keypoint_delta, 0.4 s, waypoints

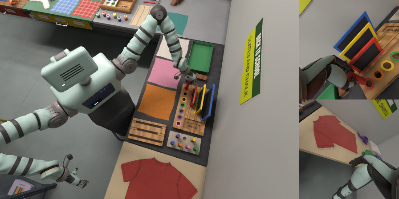R -440 876 -120, -8 99 9, 66 12 -74, 81, tips 13 -10 103, 18 89 104, 3 90 105. L 229 913 475, 0 100 -1, -96 0 29, 15, tips 14 -23 105, 19 -51 106, 3 -50 105. Base. Camera 1049, -6 93 36, 100 6 0

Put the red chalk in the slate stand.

R500500500 L501527500513500495486500504t502491497i498508497m500502499 B500500500
